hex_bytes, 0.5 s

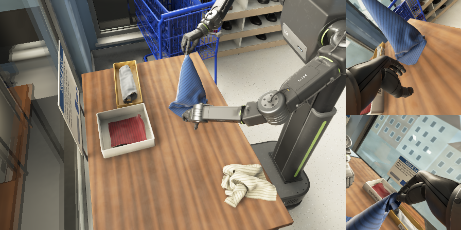R 41 794 1126, -37 86 -35, -74 -50 -45, 0, tips 13 30 106, 16 42 105, 2 40 106, -11 39 102, -23 40 91. L 62 1012 869, -1 100 2, 33 2 -94, 41, tips 13 -13 104, 18 -66 105, 3 -67 105, -11 -67 102, -23 -69 91. Base. Camera 1906, -2 74 68, 100 3 0

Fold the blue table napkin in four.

800800800800800800FFF8008008008008008008008008008008008008008008008008008008008008007C1800800800800800800800800800800800800800800800800800800
